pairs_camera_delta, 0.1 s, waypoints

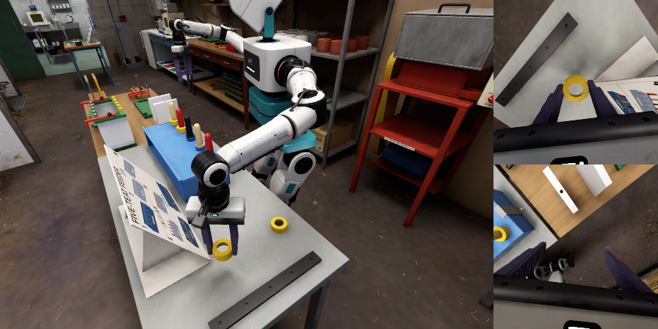R -351 -508 1394, 4 82 57, 21 -57 80, 128. L -63 221 637, 4 82 57, -100 0 7, 53. Base. Camera 643, -4 -82 -57

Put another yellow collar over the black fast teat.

R: position x=+0 y=+0 z=+0 rotation rx=-0.1 ry=-0.4 rz=-0.6 | L: position x=-39 y=-73 z=+36 rotation rx=+1.0 ry=+8.8 rz=+6.1 grip=-8 | base forward=+0 left=+0 turn_left=+0.0
